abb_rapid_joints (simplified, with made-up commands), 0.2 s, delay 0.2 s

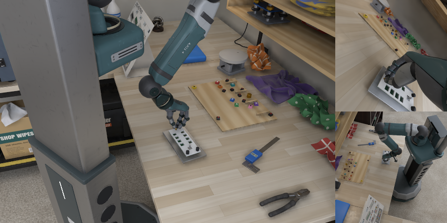R joints 28 89 131 -76 0, 294 -106 47, 0 0 -100, 89 -46 0, 3, tips 14 36 124, 24 53 125, 6 54 125. Torso joints 860. Base. Camera -430 -616 761, 64 49 -59, 62 -79 2
MoveAbsJ [27.6,88.7,130.7,-76.3,-0.4], v10, fine, tool0;
g_MoveTo 2.7;
Set_thumb [14.3,35.8,123.6];
Set_index [23.8,53.3,125.1];
Set_middle [6.0,53.8,125.5];
Set_torso [859.9];
Set_base [0.0,0.0,0.0];

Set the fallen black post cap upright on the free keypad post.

MoveAbsJ [27.5,89.3,129.8,-76.0,-0.4], v20, fine, tool0;
g_MoveTo 0.0;
Set_thumb [15.3,42.8,121.6];
Set_index [23.4,49.8,124.1];
Set_middle [6.0,48.8,122.5];
